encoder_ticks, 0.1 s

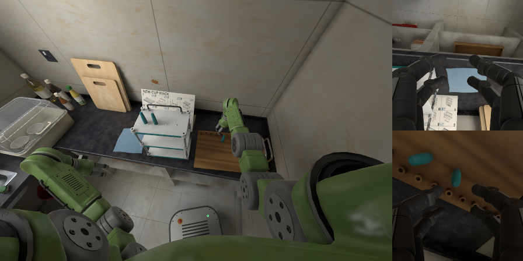R joints 10 25 41 17 150 99 35, 609 -290 127, 0 0 -100, -26 97 0, 40, tips 18 -28 147, 18 28 147, -18 27 146, -18 -28 146. L joints 44 -28 73 69 141 135 -15, 398 435 246, 22 -6 -97, 26 96 0, 32, tips 18 24 146, 18 -24 147, -18 -24 146, -18 24 146. Torso joints 838. Base. Camera 106 -8 896, 57 -9 -81, -16 -99 0
2162,2330,2512,2239,3749,3175,2444,40,18,-28,147,18,28,147,-18,27,146,-18,-28,146,2546,1733,2874,2831,3655,3584,1872,32,18,24,146,18,-24,147,-18,-24,146,-18,24,146,838,0,0,2048

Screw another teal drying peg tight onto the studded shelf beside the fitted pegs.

2159,2342,2490,2238,3756,3161,2453,40,18,-28,146,18,28,147,-18,27,146,-18,-27,146,2547,1735,2873,2829,3655,3583,1872,32,18,24,146,18,-24,147,-18,-24,146,-18,23,146,838,0,0,2048
